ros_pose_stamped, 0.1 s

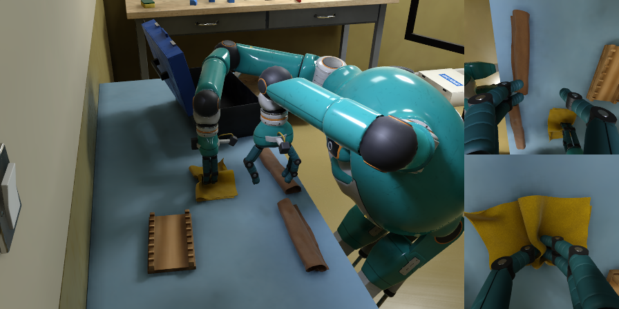R 507 -76 23, 0 2 -100, 2 100 2, 0, tips 0 -8 146, 12 6 147, -12 6 147. L 397 170 170, 0 0 -100, 100 -1 0, 57, tips 0 38 146, 12 -37 147, -12 -36 147. Base. Camera 687 1076 788, -18 -84 -51, -98 21 0
right_pose: {position: {x: 0.5074, y: -0.0763, z: 0.0227}, orientation: {x: 0.009, y: 1.000, z: 0.012, w: 0.001}}
right_gripper: {position: 0.0000}
right_thumb: {thumb_x: 0.0000, thumb_y: -0.0081, thumb_z: 0.1460}
right_index: {index_x: 0.0115, index_y: 0.0059, index_z: 0.1471}
right_middle: {middle_x: -0.0115, middle_y: 0.0057, middle_z: 0.1470}
left_pose: {position: {x: 0.3971, y: 0.1697, z: 0.1697}, orientation: {x: 0.711, y: 0.703, z: -0.002, w: 0.000}}
left_gripper: {position: 0.0569}
left_thumb: {thumb_x: 0.0000, thumb_y: 0.0375, thumb_z: 0.1456}
left_index: {index_x: 0.0115, index_y: -0.0365, index_z: 0.1468}
left_middle: {middle_x: -0.0115, middle_y: -0.0364, middle_z: 0.1465}
base: {forward: 0.0000, left: 0.0000, turn_left: 0.000}

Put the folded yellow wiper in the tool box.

right_pose: {position: {x: 0.5074, y: -0.0762, z: 0.0326}, orientation: {x: 0.009, y: 1.000, z: 0.012, w: 0.001}}
right_thumb: {thumb_x: 0.0000, thumb_y: 0.0156, thumb_z: 0.1325}
right_index: {index_x: 0.0115, index_y: -0.0126, index_z: 0.1375}
right_middle: {middle_x: -0.0115, middle_y: -0.0120, middle_z: 0.1374}
left_pose: {position: {x: 0.3971, y: 0.1697, z: 0.1698}, orientation: {x: 0.711, y: 0.703, z: -0.002, w: 0.000}}
left_gripper: {position: 0.0575}
left_thumb: {thumb_x: 0.0000, thumb_y: 0.0377, thumb_z: 0.1456}
left_index: {index_x: 0.0115, index_y: -0.0367, index_z: 0.1467}
left_middle: {middle_x: -0.0115, middle_y: -0.0364, middle_z: 0.1464}
